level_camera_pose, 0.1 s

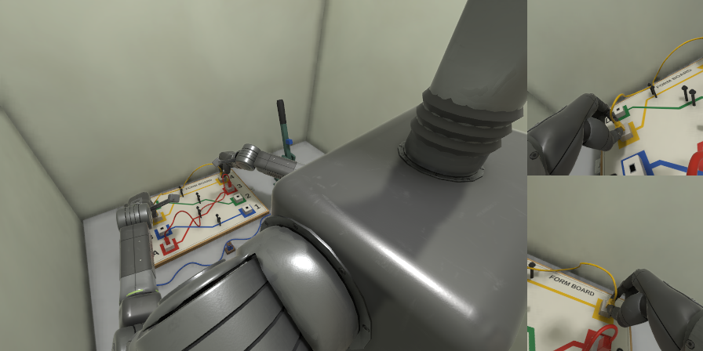R -157 615 773, -29 95 14, -43 -26 86, 0, tips 15 38 124, 16 58 125, 7 45 63, -10 43 56, -22 42 51. L -360 617 558, -2 94 34, 55 30 -78, 0, tips 16 -40 123, 16 -61 125, 7 -45 62, -10 -43 56, -22 -42 51. Base. Camera 674, 1 63 78, 100 -1 0
R461654443471595514457474586000t500500500i500500500m500500500r500500500l500500500 L410654390498594534555530422000t500500500i500500500m500500500r500500500l500500500 B500500500

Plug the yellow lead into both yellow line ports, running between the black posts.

R462659444477597507456483588000t504530485i507467483 L410659389503596527556521419000t502473486i505532485r500501500
